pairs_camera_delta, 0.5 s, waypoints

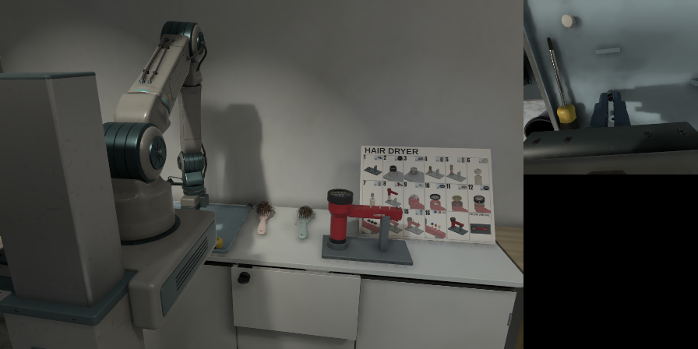R -215 172 1199, 1 95 31, 19 -30 93, 8. Base. Camera 557, -2 -95 -31

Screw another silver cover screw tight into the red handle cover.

position x=+37 y=-48 z=-24 rotation rx=+0.1 ry=+0.0 rz=-0.1 grip=-7
